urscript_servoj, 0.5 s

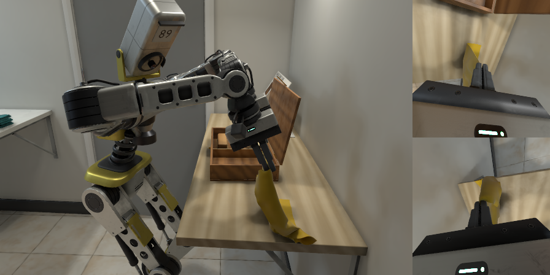R joints 124 56 -112 94 -80 72 112, 535 -286 1019, 41 10 -90, -88 -22 -43, 3. L joints 116 -13 -99 62 94 -88 -3, 494 -114 1018, 41 10 -90, 88 22 43, 2. Torso joints 322. Base. Camera 599 -903 1311, -31 89 -34, 95 33 -1
servoj([2.1672, 0.9757, -1.9513, 1.6419, -1.4042, 1.2632, 1.9632]) # right
rq_move(249) # right
servoj([2.0286, -0.2287, -1.7245, 1.0830, 1.6438, -1.5413, -0.0443]) # left
rq_move(250) # left
set_torso([0.322])
set_base([0.000, 0.000, 0.0000])

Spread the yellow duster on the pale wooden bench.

servoj([2.1189, 1.1805, -2.0343, 1.9298, -1.4977, 1.2879, 2.0469]) # right
rq_move(245) # right
servoj([1.9111, -0.2258, -1.7456, 1.3143, 1.6793, -1.4741, 0.1891]) # left
rq_move(248) # left
set_base([0.000, 0.000, 0.0003])
